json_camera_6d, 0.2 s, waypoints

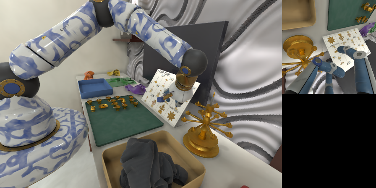R 155 41 567, 5 50 86, 5 -87 50, 48, tips 0 28 102, 30 17 147, -29 17 147. Base. Camera 1255, 4 -92 -39
{"arm": {"position": [0.155, 0.041, 0.567], "rotation": [-0.997, -0.019, 0.070, 0.052, -0.866, 0.497], "gripper": 0.048, "thumb": [0.000, 0.028, 0.102], "index": [0.030, 0.017, 0.147], "middle": [-0.029, 0.017, 0.147]}, "base": [0.000, 0.000, 0.000]}

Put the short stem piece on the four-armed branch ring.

{"arm": {"position": [0.101, 0.042, 0.599], "rotation": [-0.998, -0.025, 0.055, 0.051, -0.823, 0.566], "gripper": 0.048, "thumb": [0.000, 0.028, 0.102], "index": [0.030, 0.016, 0.147], "middle": [-0.029, 0.017, 0.147]}, "base": [0.000, 0.000, 0.000]}
